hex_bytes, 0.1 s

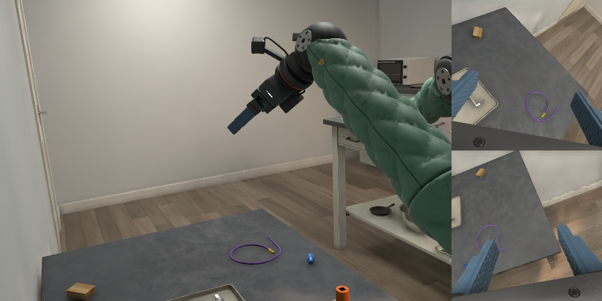R 196 124 1457, -72 65 -21, -25 4 97, 70. L 39 134 878, -59 59 55, 55 -21 81, 110. Base. Camera 572, -2 23 97, 100 8 0

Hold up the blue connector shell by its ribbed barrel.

7B07198C389C7D47785D1800800800800800800000800800800
